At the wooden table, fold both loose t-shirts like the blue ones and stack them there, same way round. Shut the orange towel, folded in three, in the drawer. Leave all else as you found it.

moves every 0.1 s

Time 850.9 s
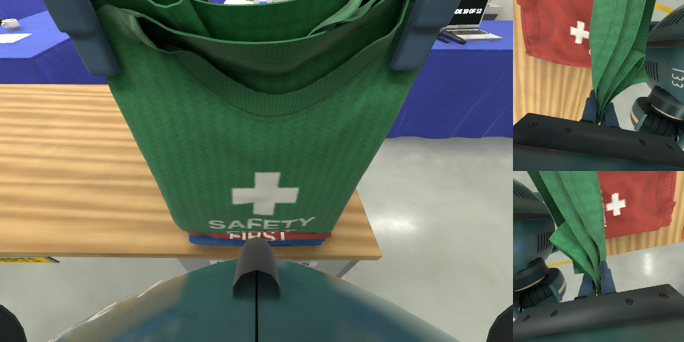C548 R527515298500600497500503600009e596484280 L471517298500600497500497400008e402484279 E500548

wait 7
R500503503499500500500 L500502502499501500500
R500505506 L500505505
R500507506498500500500 L500506507498500500500
R500507505 L500506505
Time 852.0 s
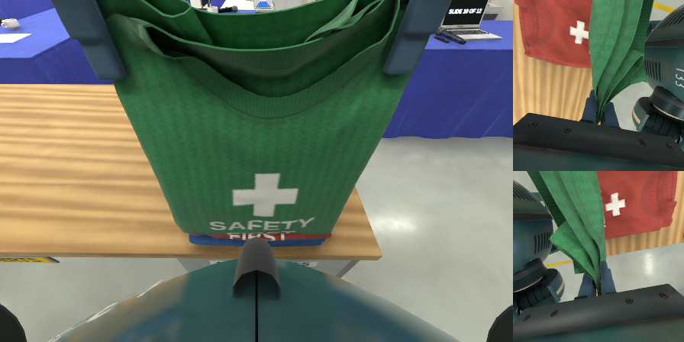C548 R527517300500600495500505600009e596485281 L471519300500600495499495400008e402485280 E500548

R500507504498500500500 L500507504498500500500
R500508503498500500500 L500508504498500500500
R500508503498500500500 L500508503498500500500
R500508502498500500500 L500508502498500500500
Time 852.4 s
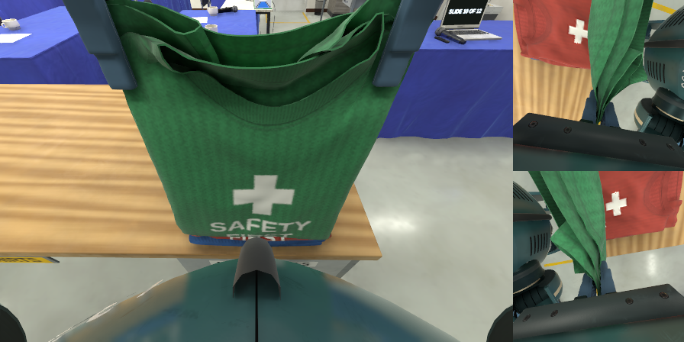C548 R527521302500600492500508600009e596487283 L471522301500600492499492400008e402487282 E500548

R500505501 L500505501
hold
hold
hold
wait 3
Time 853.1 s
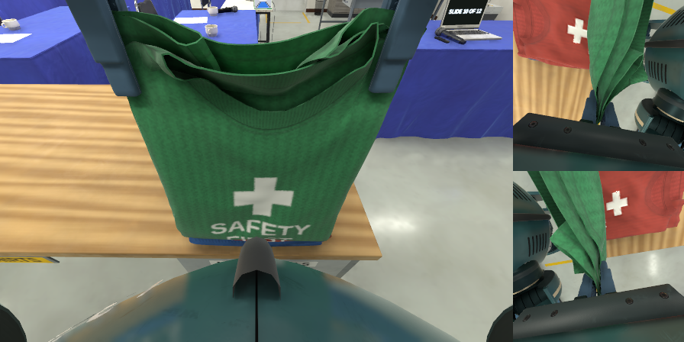C548 R527522302500600491500509600009e596488284 L471523301500600491499491400008e402488283 E500548

R500503508499500500500 L500503509499500500500
R501507517497500500500 L500507518497500500500
R501510521496500500500 L500510522496500500500e505505509
R500510520497500500500 L501510521497500499500
